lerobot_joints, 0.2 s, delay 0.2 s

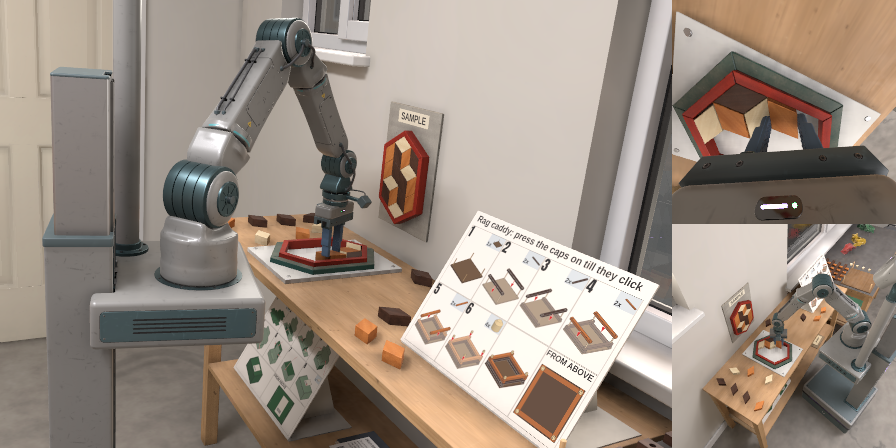R joints -49 38 -9 110 10 33 81, 415 325 54, 0 0 -100, -74 -68 0, 38. Torso joints 482. Base. Camera -51 -1260 585, 28 92 -27, 96 -26 9
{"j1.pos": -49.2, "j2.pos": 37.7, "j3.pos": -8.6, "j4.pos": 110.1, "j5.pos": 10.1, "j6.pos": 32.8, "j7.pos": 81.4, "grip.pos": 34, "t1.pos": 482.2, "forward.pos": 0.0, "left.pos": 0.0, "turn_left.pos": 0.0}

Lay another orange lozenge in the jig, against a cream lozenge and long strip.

{"j1.pos": -49.1, "j2.pos": 38.4, "j3.pos": -8.5, "j4.pos": 109.9, "j5.pos": 10.2, "j6.pos": 32.3, "j7.pos": 81.2, "grip.pos": 48, "t1.pos": 482.2, "forward.pos": 0.0, "left.pos": 0.0, "turn_left.pos": 0.0}
